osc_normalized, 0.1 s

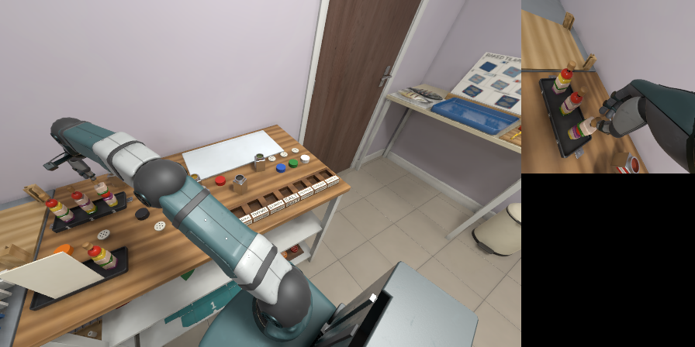R 777 240 1032, 0 0 -100, 95 30 0, 12, tips 15 33 124, 24 59 125, 7 61 125. Base. Head -42 44. Camera 1 118 1521, 54 -48 -69, -67 -74 0

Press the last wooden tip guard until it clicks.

[0.000, 0.000, 0.000, 0.000, 0.000, 0.000, 0.90, 0.000, 0.006, 0.000, 0.000, -0.011, 0.001, 0.000, -0.006, 0.000, 0.000, 0.000, 0.000, 0.000, 0.000]
